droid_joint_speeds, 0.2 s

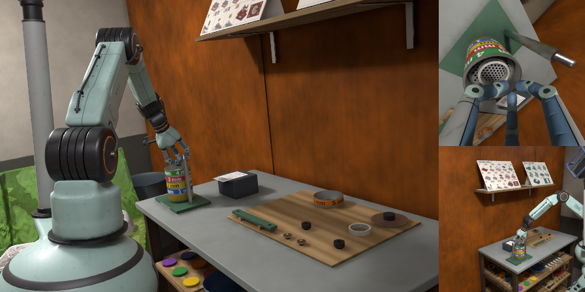R joints -55 42 84 -38 35 66, 424 510 162, 42 12 -90, 86 26 43, 13, tips 0 -15 146, 12 8 146, -12 8 146. Torso joints 299. Base. Camera -178 -878 498, 48 86 -19, 85 -50 -12

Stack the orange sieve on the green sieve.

[0.00, -0.05, -0.01, 0.05, 0.05, -0.06, 0.90, 0.000, 0.000, 0.000, 0.005, 0.001, 0.001, 0.000, 0.000, 0.000, 0.000, 0.000, 0.000, 0.00]
